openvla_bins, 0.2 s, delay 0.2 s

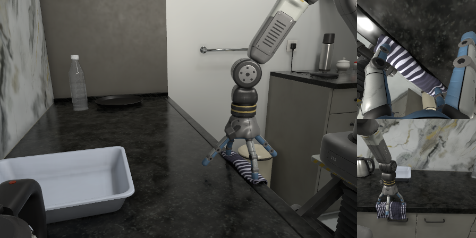R 159 111 681, 1 96 28, -26 -27 93, 126, tips 0 -71 123, 96 0 108, 0 71 123, -96 0 108. Camera 1134, -1 -96 -28

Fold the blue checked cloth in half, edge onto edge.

123 128 127 128 128 128 230 128 128 128 128 128 128 128 128 128 128 128 128
